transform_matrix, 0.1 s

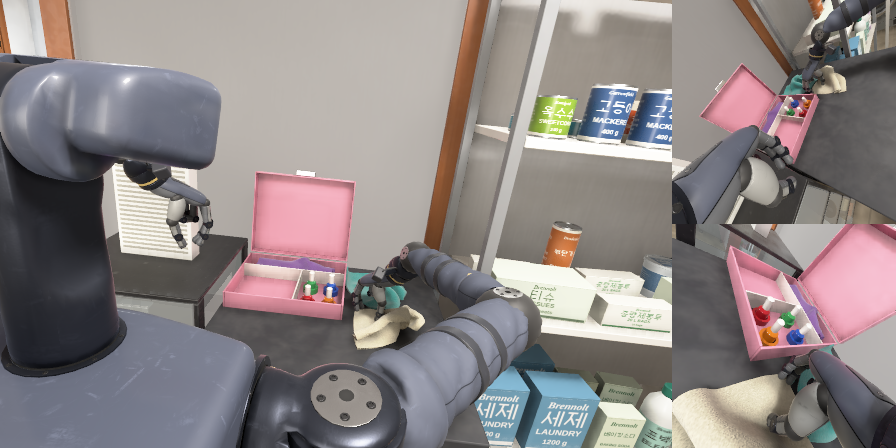R 665 -286 18, 0 1 -100, 71 71 1, 49, tips 15 14 124, 24 78 126, 6 79 125, -10 40 66, -22 39 59. L 489 101 242, 0 0 -100, -78 62 0, 16, tips 15 -31 124, 24 -62 125, 7 -62 125, -10 -40 66, -21 -39 60. Base. Camera -184 -211 545, 94 3 -33, 7 -99 9
right matrix: -0.706 0.709 0.002 0.665 0.709 0.705 0.009 -0.286 0.006 0.008 -1.000 0.018; gripper: 0.049; thumb: 0.015 0.014 0.124; index: 0.024 0.078 0.126; middle: 0.006 0.079 0.125; ring: -0.010 0.040 0.066; little: -0.022 0.039 0.059
left matrix: -0.620 -0.785 -0.001 0.489 -0.785 0.620 0.003 0.101 -0.002 0.003 -1.000 0.242; gripper: 0.016; thumb: 0.015 -0.031 0.124; index: 0.024 -0.062 0.125; middle: 0.007 -0.062 0.125; ring: -0.010 -0.040 0.066; little: -0.021 -0.039 0.060
base: 0.000 0.000 0.000

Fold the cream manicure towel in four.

right matrix: -0.706 0.708 0.002 0.666 0.708 0.706 0.009 -0.286 0.005 0.007 -1.000 0.012; thumb: 0.015 0.015 0.124; ring: -0.010 0.041 0.066; little: -0.021 0.039 0.059
left middle: 0.006 -0.063 0.125
